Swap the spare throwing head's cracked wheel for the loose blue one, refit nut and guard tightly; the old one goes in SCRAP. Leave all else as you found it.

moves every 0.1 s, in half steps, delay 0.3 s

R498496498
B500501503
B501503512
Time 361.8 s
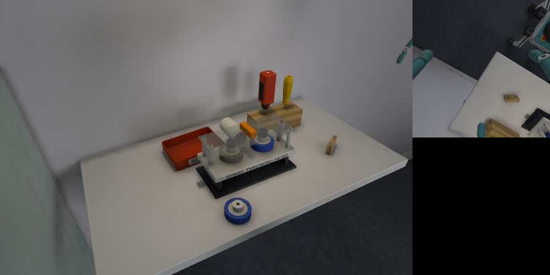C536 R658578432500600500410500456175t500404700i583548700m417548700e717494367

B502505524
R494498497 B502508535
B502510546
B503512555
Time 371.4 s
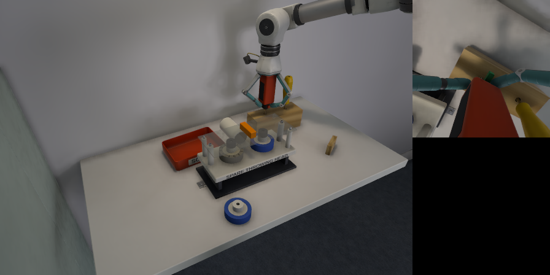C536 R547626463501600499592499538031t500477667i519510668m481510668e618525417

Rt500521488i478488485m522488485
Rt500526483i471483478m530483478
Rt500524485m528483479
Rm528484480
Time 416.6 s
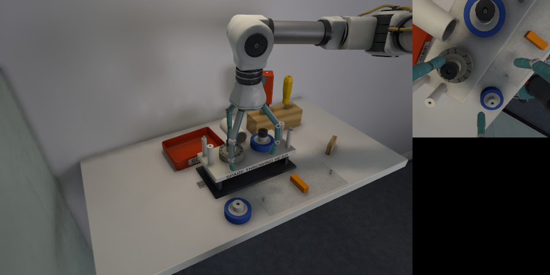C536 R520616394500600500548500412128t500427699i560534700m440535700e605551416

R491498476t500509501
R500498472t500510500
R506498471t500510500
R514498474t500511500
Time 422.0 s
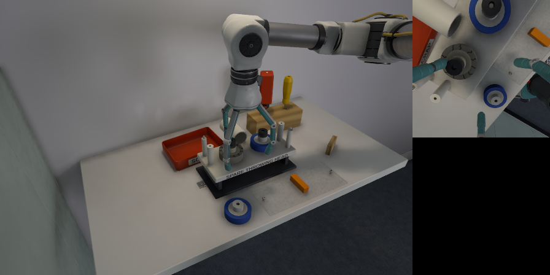C536 R517616393500600501547500412126t500431698i560534700m440535700e602555415

R516498476t500508505
R523498479t500510505
R528500486t500511503
R531500495t500507499
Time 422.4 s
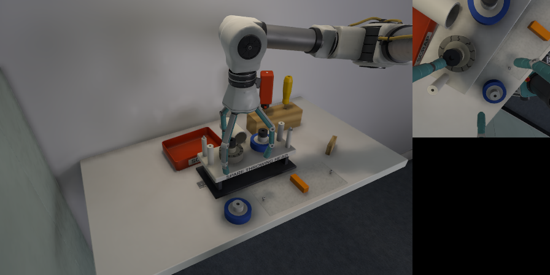C536 R516615389499600500548501412127t500429700i560534700m440535700e601556415

R532500503t500497495
R525498510t500493495
R516498515t500491495
R511498518t500483495
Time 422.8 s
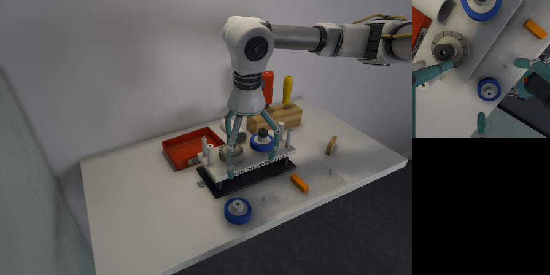C536 R520616386500600501549501413119t500441702i560534700m440535700e604553415

R507496521t500475496
R500496524t500476498
R490496529t500482500
R480496523t500488501
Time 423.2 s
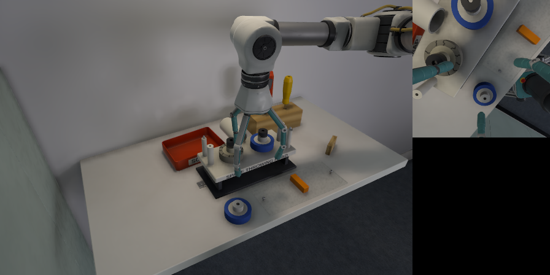C536 R524616388500600500548500412121t500439697i560534700m440535700e608548416

R480496513t500502504
R481496505t500509503
R480496501t500510501
R479498495t500507500
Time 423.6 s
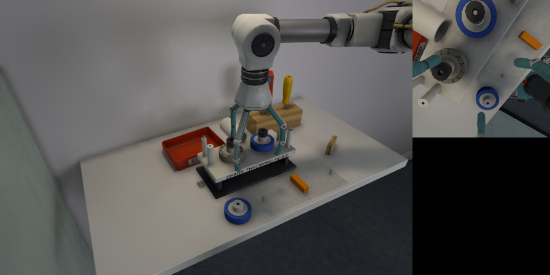C536 R523616393500600500547500412134t500419698i560534700m440535700e608548416

R479496489t500504500
R482496483t500506500
R485496480t500508500
R491498476t500509500
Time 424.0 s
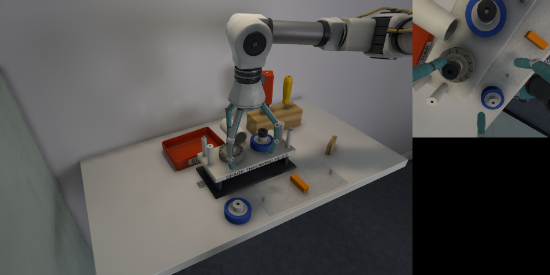C536 R519616393500600500548500412127t500428699i560534700m440535700e604552415

R498498471t500510501
R506496471
R512496473
R520498477t500509502
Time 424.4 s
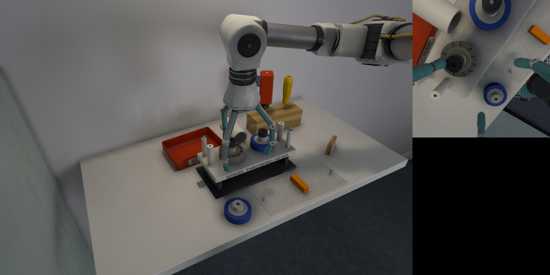C536 R516615391500600500548500412126t500431699i560534700m440535700e601556415

R525498483t500506502
R527498492t500499501
R529498498t500491499
R527498506t500483497
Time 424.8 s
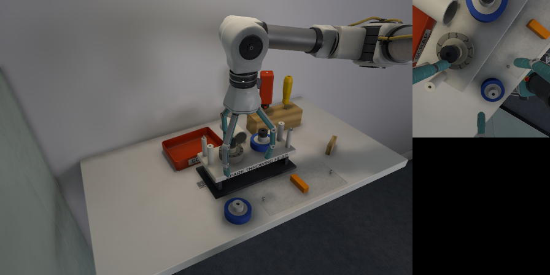C536 R517615387500600500549500413121t500437701i560534700m440535700e601555415

R524498514t500480495
R519498521t500480495
R512496528t500478495
R508494526t500473495
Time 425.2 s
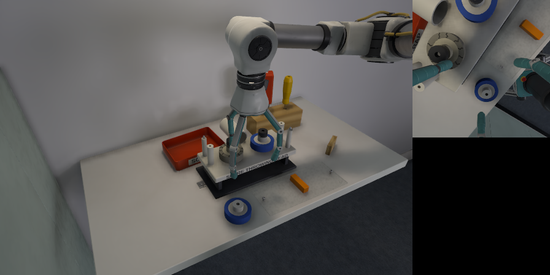C536 R522615386500600500549500413122t500436701i560534700m440535700e606551415

R510488518
R505478507t500473496
R503468496t500489499
R500464498t500512504
